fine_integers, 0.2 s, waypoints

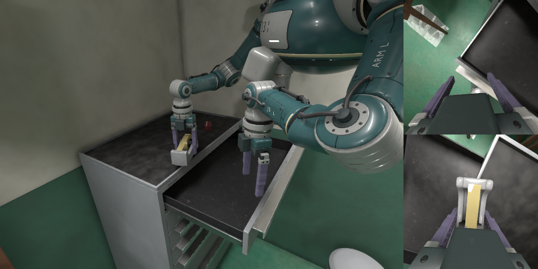R 335 -200 1012, 0 -1 -100, 90 -44 0, 58. L 194 78 1050, 2 -1 -100, -3 -100 1, 80. Camera 400 506 1405, -16 -89 -43, -98 20 -5
33543,-20027,101197,26578,16630,-26,5782,19414,7809,104960,31265,-525,339,8000

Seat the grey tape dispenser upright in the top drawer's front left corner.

30334,-14873,101254,27529,15186,-33,4792,17722,11141,104268,30894,-2338,1552,8000
